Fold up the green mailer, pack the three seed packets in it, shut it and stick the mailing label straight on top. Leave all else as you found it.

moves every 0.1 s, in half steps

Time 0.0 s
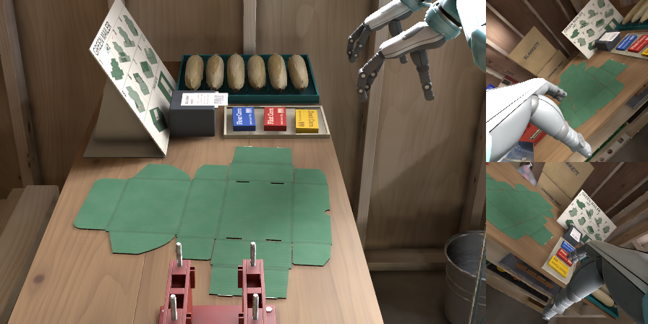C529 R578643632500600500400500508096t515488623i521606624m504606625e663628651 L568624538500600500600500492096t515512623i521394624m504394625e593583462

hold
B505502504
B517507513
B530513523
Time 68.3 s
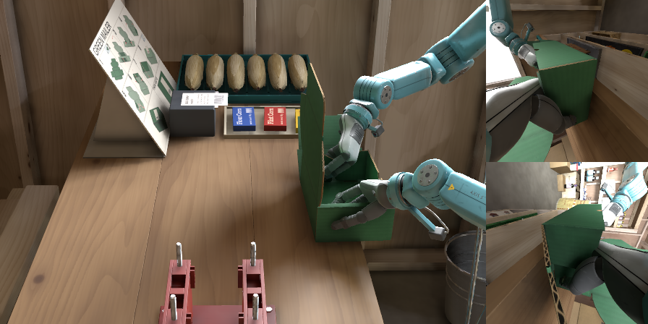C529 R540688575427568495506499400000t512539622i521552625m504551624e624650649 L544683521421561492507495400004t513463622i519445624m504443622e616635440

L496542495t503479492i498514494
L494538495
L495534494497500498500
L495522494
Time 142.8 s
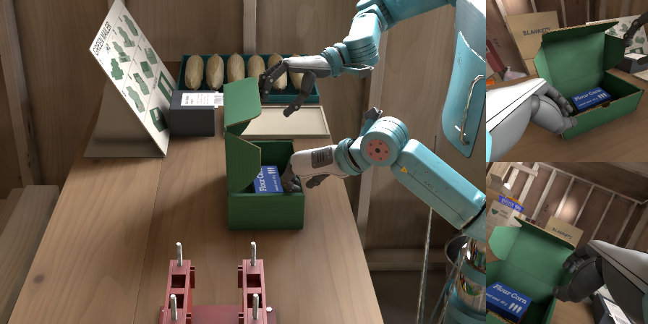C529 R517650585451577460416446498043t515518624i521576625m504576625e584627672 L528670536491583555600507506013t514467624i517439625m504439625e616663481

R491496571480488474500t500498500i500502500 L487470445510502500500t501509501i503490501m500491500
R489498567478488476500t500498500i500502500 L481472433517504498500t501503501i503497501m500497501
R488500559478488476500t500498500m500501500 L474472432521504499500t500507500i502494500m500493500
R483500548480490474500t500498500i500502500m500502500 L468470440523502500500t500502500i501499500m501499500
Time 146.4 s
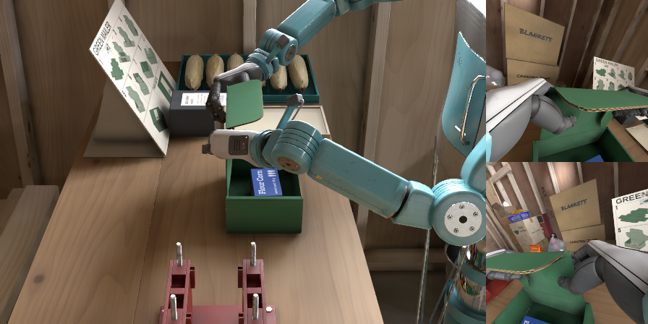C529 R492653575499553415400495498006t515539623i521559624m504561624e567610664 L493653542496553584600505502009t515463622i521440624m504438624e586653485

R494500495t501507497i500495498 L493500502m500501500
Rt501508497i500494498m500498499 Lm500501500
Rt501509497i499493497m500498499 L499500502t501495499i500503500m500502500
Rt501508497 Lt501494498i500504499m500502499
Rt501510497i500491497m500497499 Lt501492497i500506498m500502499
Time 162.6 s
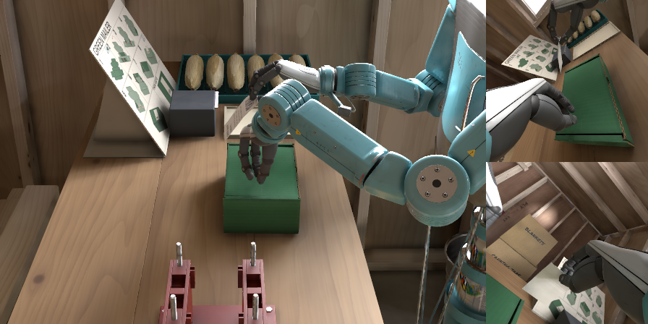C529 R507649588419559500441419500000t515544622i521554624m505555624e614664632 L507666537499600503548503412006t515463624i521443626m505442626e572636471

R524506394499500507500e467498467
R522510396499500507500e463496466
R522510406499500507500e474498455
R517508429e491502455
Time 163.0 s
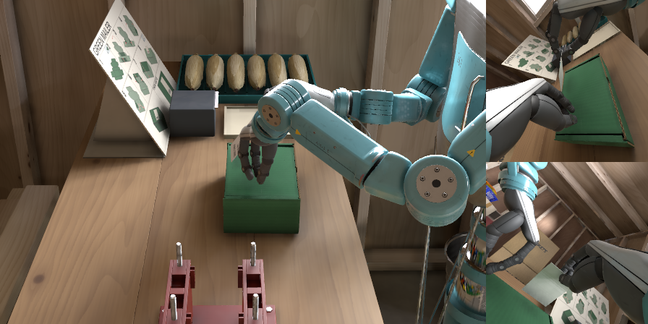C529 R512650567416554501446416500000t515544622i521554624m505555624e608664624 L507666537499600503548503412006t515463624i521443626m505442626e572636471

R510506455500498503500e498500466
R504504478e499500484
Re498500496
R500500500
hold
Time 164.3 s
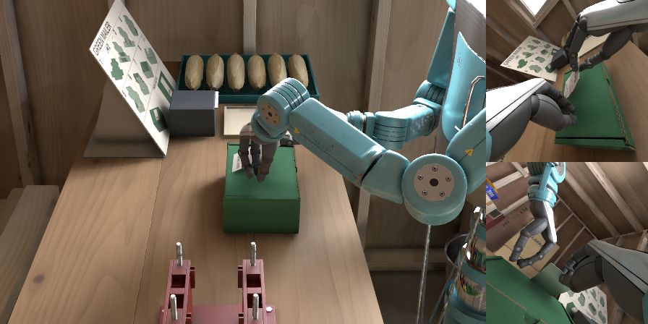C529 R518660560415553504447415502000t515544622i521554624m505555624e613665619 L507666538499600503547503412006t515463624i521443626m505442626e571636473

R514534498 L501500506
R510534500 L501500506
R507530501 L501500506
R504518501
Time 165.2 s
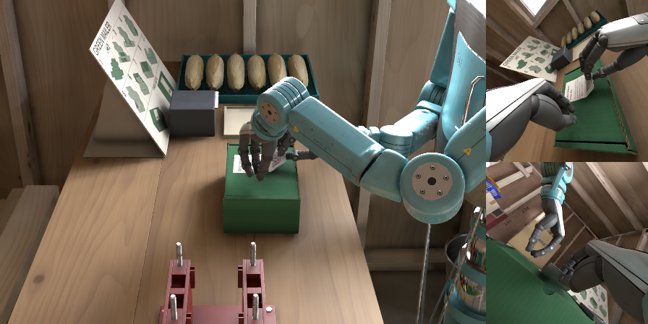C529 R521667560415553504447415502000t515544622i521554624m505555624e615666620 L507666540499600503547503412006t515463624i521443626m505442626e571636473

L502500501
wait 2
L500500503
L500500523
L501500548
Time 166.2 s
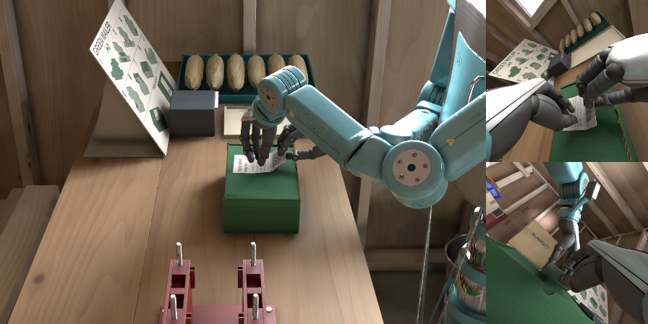C529 R521667560415553504447415502000t515544622i521554624m505555624e615666620 L508668558499600503547503412006t515463624i521443626m505442626e567636485

L504524521
L501524511
L488520503
L474516500t499500500
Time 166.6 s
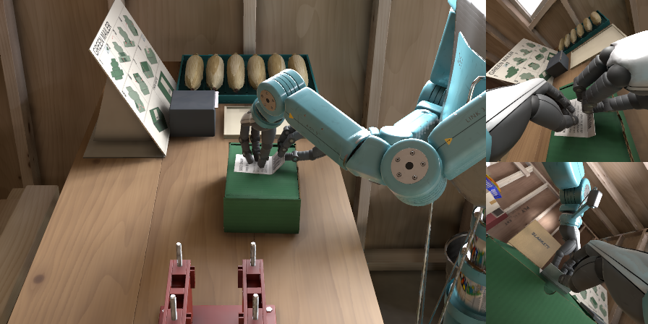C529 R521668560416554504446416502000t515542623i521553623m505554623e615665620 L507670560499600503547503412008t517465625i521443626m505442626e567637488

Rt502512496i499492497 L463516499
Rt501509497i499494498m500497499 L461518498
Rt500503499i500498499m500499499 L474524498t495496499
Rt500500499i501500500m500500499 L488528496t494496499
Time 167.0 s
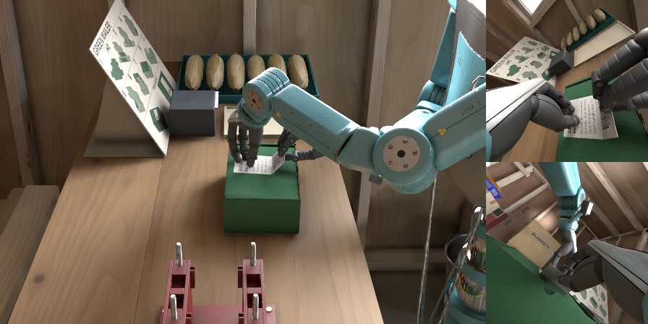C529 R521667560416553504447415502000t515541623i521553624m505554623e615665620 L501670561499600503547503412009t519467625i521443626m505442626e564634492

R508496499t500499500i501501500m500501500 Lt493495499m499500500
R516496499t500502499i500501500m500500501 Lt492494499
R524494498t500503499i500501500m500501501 Lt491494498
R534492498t499503498i500502500m500502500 L496530495t490493498
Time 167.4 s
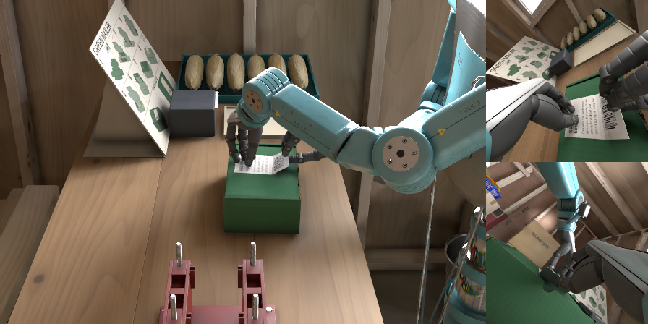C529 R524667560416553504447415502004t516536625i521554624m505555624e616666620 L500670561499600503548503412004t517462624i521443626m504443625e564634492

R540488498t499496498i500509500m500509500 Lt491495498
R537488498t499494498i500509501m500509501 Lm500499500
R527490498t499495499i500508502m500507502 Lt493501499
R515494497t499497498m499504501 Lt494503500i500497500
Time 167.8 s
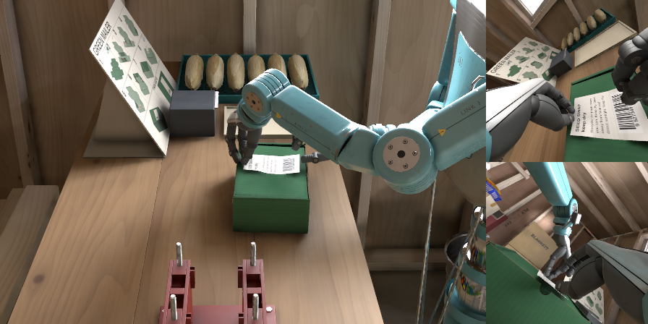C529 R530665560415553504447415502020t515528623i521564625m505564625e621666621 L500670561498600504547504412000t512458622i521446624m504444624e564634492

Rt500499501 Lt496505501i500495501m501499501
Ri500501500 Lt498506502m501498501
Lt499508503i500495502
R497500500 Lt499509503i501494502m500498502
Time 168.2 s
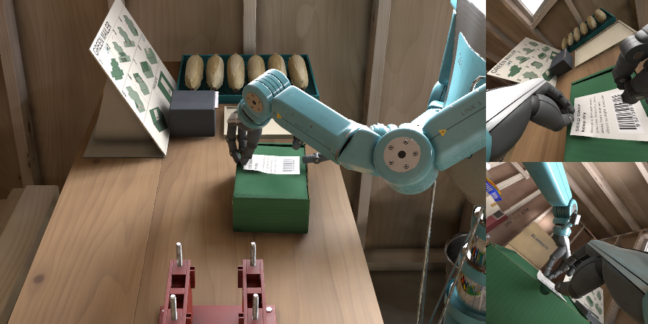C529 R530666560415553504447415502023t515528624i521565625m504565625e621666621 L500670561498600504547505412000t512458622i521445624m505443624e564634492

R498498509t500499500i500501500m500501500 L506520495497502498500t500510503
R503496525500502500500t500499500e502498524 L518508496497506498500t501512503i501494502
R506492538i500502500m500502500 L534498498t502512503i500494502
R508490542t500499500i500501500 L551490499498504499500t503510503m500498501
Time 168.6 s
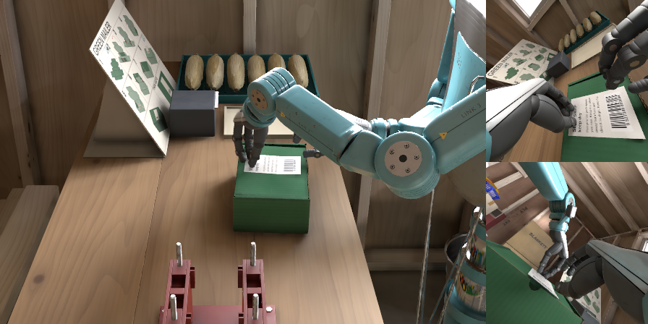C529 R531664565416553504447415503025t515527624i521567625m504567625e622666625 L505670561499600503545503411013t513467625i521439626m504441626e565635490

R510490543500502500500i500501500 L562486498i500501500
R509490540t500499500i500501500 L569490495t502497499i500504499m500501499
R509492537t500499500m500501500 L565496497t501494499
R506492535500502500500t500499500i500501500 L558502497
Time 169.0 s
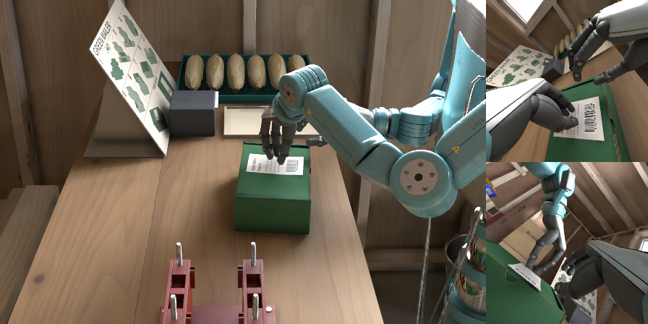C529 R533662573416553505447415503027t515526624i521568625m504568625e625665633 L517668560498600503544503410010t515467625i521442626m504442626e571640484

R507492536t500498500i500501500m500502500 L544508499
R509490540500502500500i500501500 L528514499t500498499
R508490542i500502500 L514518498
R508492539i500501500 L506522499
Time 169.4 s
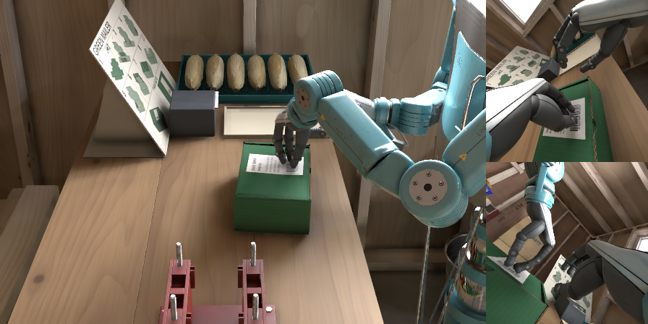C529 R535660581416554505447416504030t515525624i521569625m504570625e628663640 L524670560498600503544503410007t515464624i521442626m504442625e574643481

R505494526 L503518500
R501498511500502500500
hold
Lt500501501
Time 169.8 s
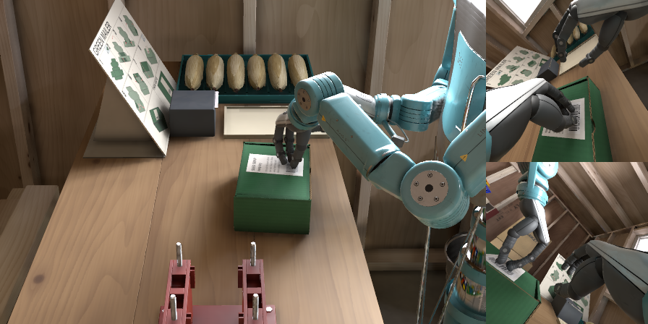C529 R536660585416553506447415504030t515524624i521570625m504570625e629662643 L524671560498600503544503410006t515463624i521442626m504442625e575643481

hold
R499500502 Lm499500500
hold
R495498509t500497500i500502500m500502500 L500504500t501505501i500498500m500498500
R492494524 L500488500
R490488535t500496500i500504500m500504500 L498472499t501509500i500496500m500495500
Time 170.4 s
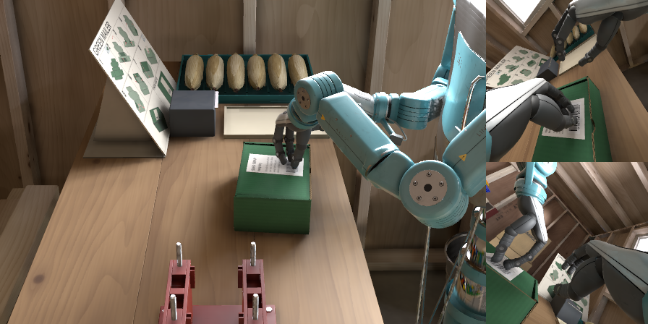C529 R535659587416554506447416504034t515522624i521571625m504571625e629662645 L524670560499600502544503410010t515466625i521441626m504441625e574643481

R489486540e492486537 L498460496t500505500m500496500
R489488540t501496500i500504500m500504500 L500460487i500496500m500496500
R487486540 L500464477t500502500i500496500m500497500
R487486540t500495500i500504500m500504500 L500466464t500503500i500495500m500496500
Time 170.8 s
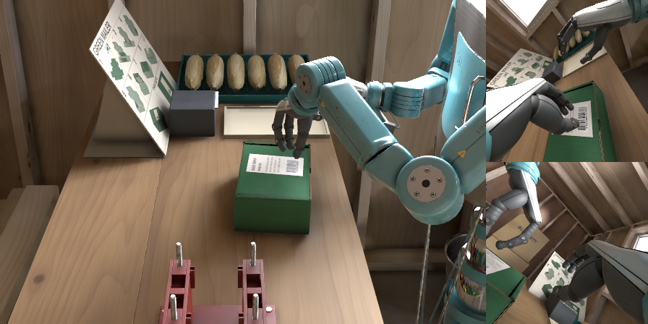C529 R532656596416554506447416504042t515519624i521576625m504576625e628659652 L524662557498600503544503410020t515471625i521436626m504436625e572640479

R489486540 L501468453t500504500i500496500m500496500
R489488540t500495500i500504500m500504500 L502468441i500497500m500496500
R488488539 L503470431t500504500i500496500m500496500
R487488540t500496500i500504500m500504500 L501472420m500497500
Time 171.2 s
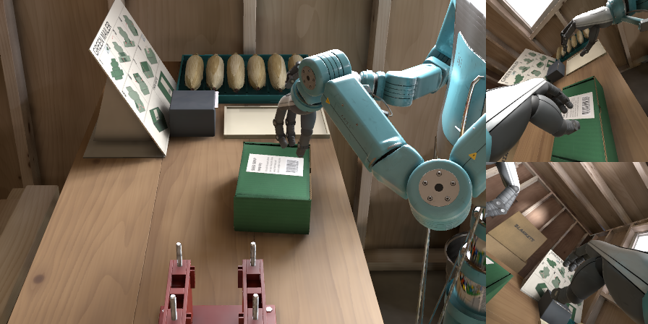C529 R530653604416554506447416504051t515513624i522580625m504580625e627655659 L525655545498600503544503410029t515475625i521431626m504431625e574637470

R489486540e493476538 L501474410t500505500i500495500m500496500
R491486538t500496500i500504500m500504500 L502478406i500497500
R489488537 L501482404t500505500i500496500m500496500
R490492530i500503500m501503500 L500484419m500497500
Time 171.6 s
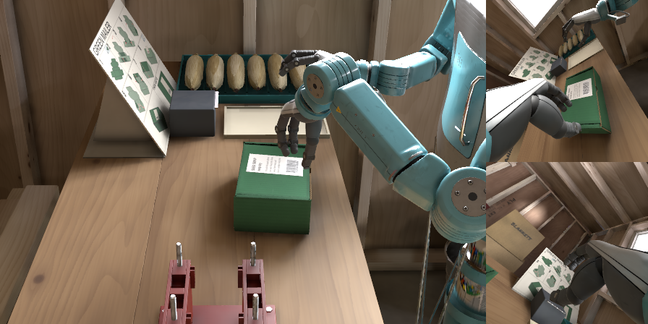C529 R528651611416554506447416504059t515510624i522584625m504584625e626650667 L525650528498600503544503410037t515479625i521427626m504427625e580633456

R493494519 L501490443i500497500m500497500
R497498510t500499500 L500496470
L500498487
L500500497
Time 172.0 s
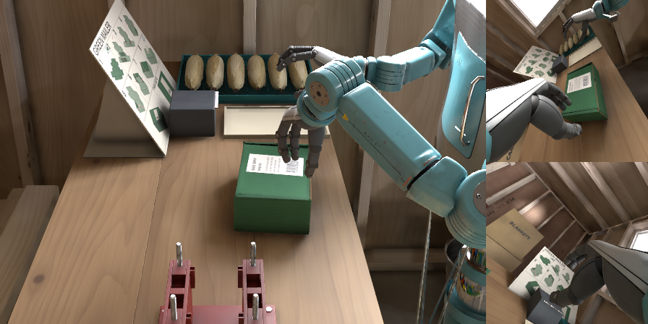C529 R527650615416554506447416505062t515508624i522586625m505586625e626648669 L525648517498600503544503410043t515482625i521424626m504424625e583631451

hold
hold
L496506512t500497500i500502500m500501500
L492514524500502500500t500492499i499504500m500502500
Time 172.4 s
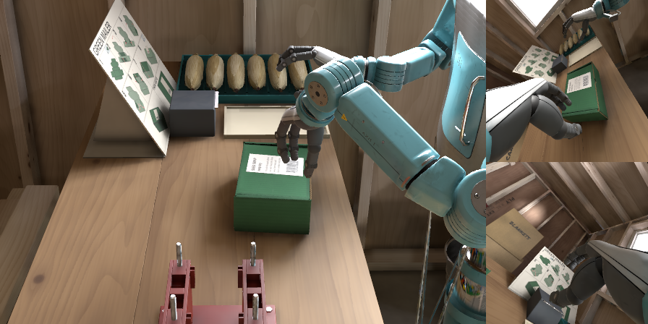C529 R527650615416553506447416504062t515508624i522586625m505586625e626648669 L524649519499600503544503410041t515480625i521425626m504424625e583631452

L490518533t500496500i500505500m500505500
L489518537502502501500t500496499m500502499
L491520544t501490498i500506499m500504499
L492522547500502500500t500496500i500505500m500504500
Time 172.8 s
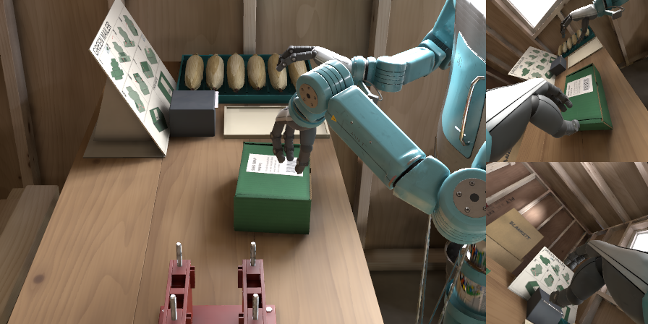C529 R527650615416553506447416504062t515508624i522586625m505586625e626648669 L522653527499600503543504410026t516471623i521431625m504429624e580633457

L491524551500502500500i500505500
L491524554t499500501i500504500m500504501
L492526557t500497500i500504500m500504500
L494526561500502500500t500496500i500505500m500505500
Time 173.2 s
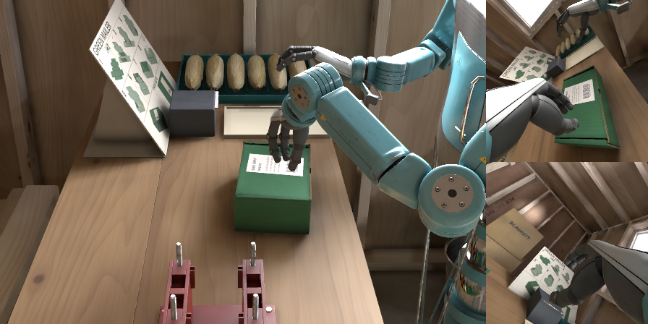C529 R527650615416553506447416504062t515508624i522586625m505586625e626648669 L521658537499600503542503409021t515471624i521436625m504433625e576636466

L494528566t500496500m500505500
L493528571t500497500i500505500m500505500
L495530575t500496500m500505500
L497532573t500498499i500502499m500501499
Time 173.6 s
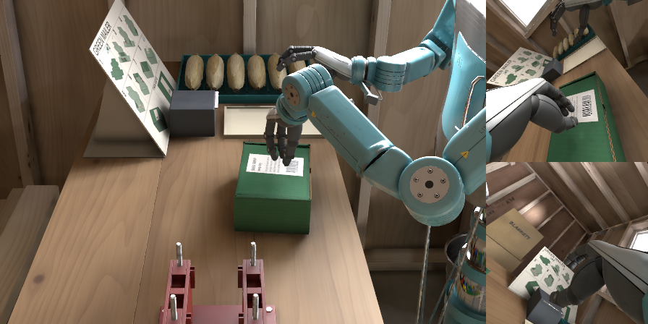C529 R527650615416554506447416504062t515508624i522586625m505586625e626648669 L519664552499600503541503409011t515466624i521441625m504440625e572639477

L495532552t500492498i499506498m500503499
L494532528t500501500i500501500m501500500
L494530511t500496499i500503500m500502500
L493524502t501491497i500506498m500504499
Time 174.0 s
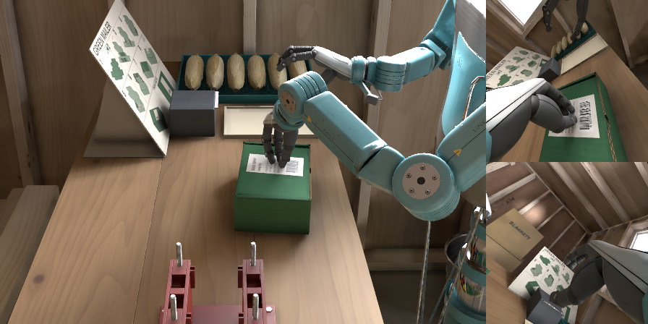C529 R527650615416553506447415504062t515508624i522586625m505586625e626648669 L518671560499600504541504409004t516463623i521445625m504442625e572641483

L484516501
L476516502t500493498i500503499
L472514501
R497500500 L473514499m500499501
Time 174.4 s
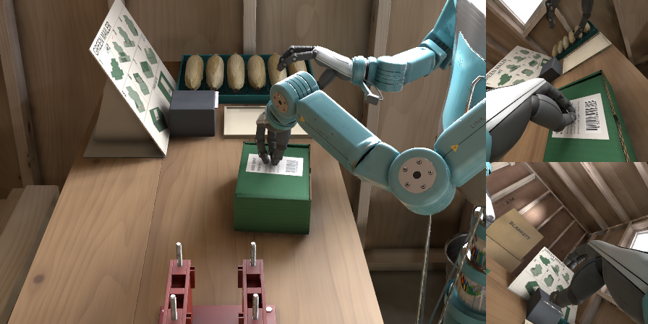C529 R527650615416553506447415504062t515508624i522586625m505586625e626648669 L514671561499600504541504409000t517458622i521448624m504446623e570640485

L480514497t499497500i500501500
Lt499498500
Lt498499500i499500500
Lt498500500i500499500
L496514495t498501500i500499500
L496498495t497502501i500498501m500498501
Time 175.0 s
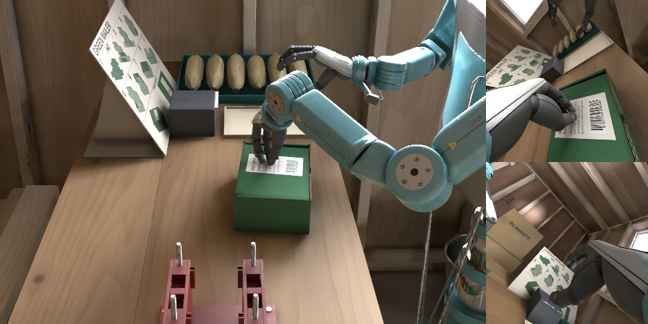C529 R527649615416553506447415504062t515508624i522586625m505586625e626648669 L513671561499600504541504409000t518458622i521447624m504446624e569639486

L496482495t497506501i500495501m500495501
L502470497t498508502i500493501m500494501
L510466497m500496501
L511468493t500506501i500494501m500495501
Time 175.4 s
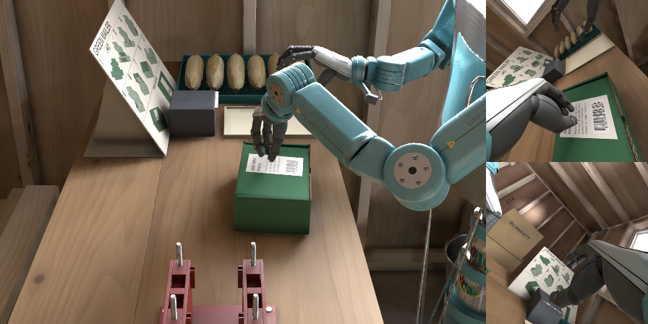C529 R527649615416553506447415504062t515508624i522586625m505586625e626648669 L513666560499600503541504409011t515466624i521440625m504440625e568638485

L511470486i500497500m500497500
L512470474t500506500i500495500m500495500
L514470463500500500500t500502500i500499500m500499500
L517472452t500506500i500494500m500495500
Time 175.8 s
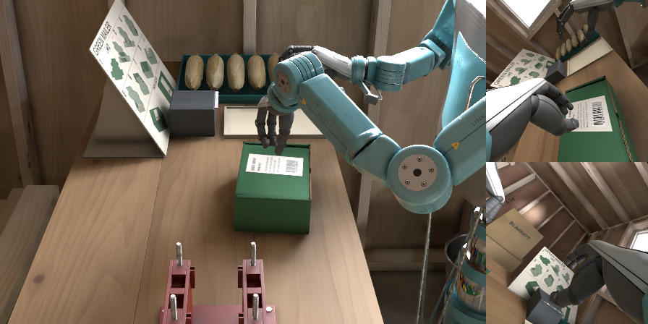C529 R527650615416553506447415504062t515508624i522586625m505586625e626648669 L516659555498600503541504409021t515471624i521435625m504435625e569636480

L517474442t500502500i500498500m500498500
L517474432t500506500i500494500m500493500
L517474422t500502500i500498500m500498500
L520474412t500507500i500494500m500494500
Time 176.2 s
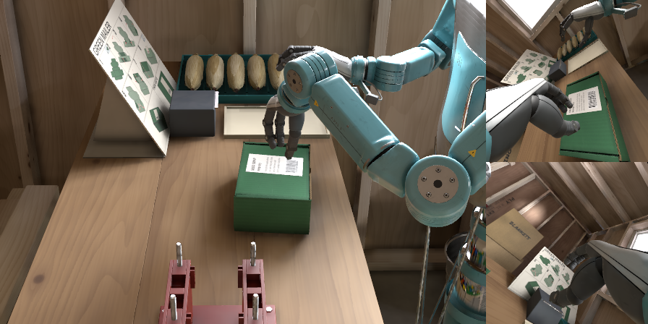C529 R527650615416553506447415504062t515508624i522586625m505586625e626648669 L519653541498600504541504409031t515476624i521430625m504430625e573635469

L522474403t500502500i500498500m500499500
L521476400t500507500i500494500m500494500
L518480405t500502500i500498500m500498500
L515486428t500505500i500496500m500495500
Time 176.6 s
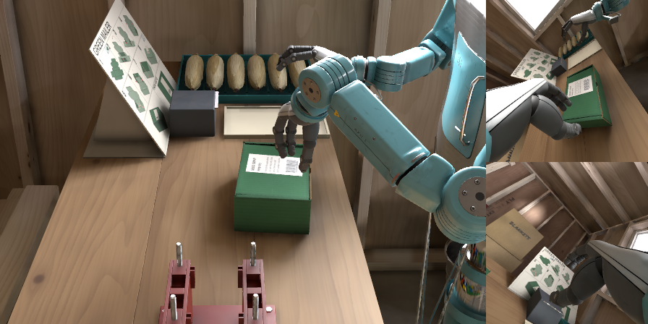C529 R527650615416553506447415504062t515508624i522586625m505586625e626648669 L524648520498600504541504409041t515481624i521425625m504425625e581631454

L510490455i500497500
L504496478
hold
hold
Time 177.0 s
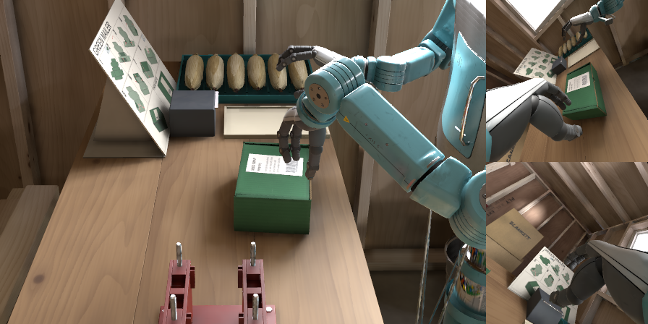C529 R527650615416553506447416504062t515508624i522586625m505586625e626648669 L525647514498600503541504409047t515484624i521422625m504422625e584630450

hold
hold
hold
hold
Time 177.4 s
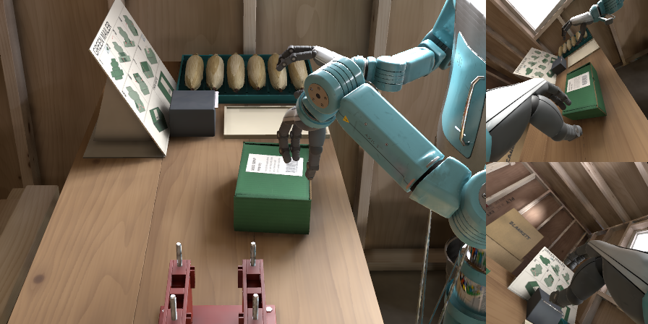C529 R527650615416553506447416504062t515508624i522586625m505586625e626648669 L525647514499600503541504409047t515484624i521422625m504422625e584630450

hold
hold
hold
hold
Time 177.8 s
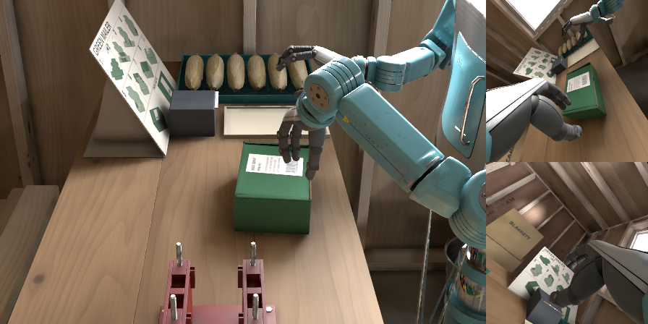C529 R527650615416553506447416504062t515508624i522586625m505586625e626648669 L525647514499600503541504409047t515484624i521422625m504422625e584630450

done
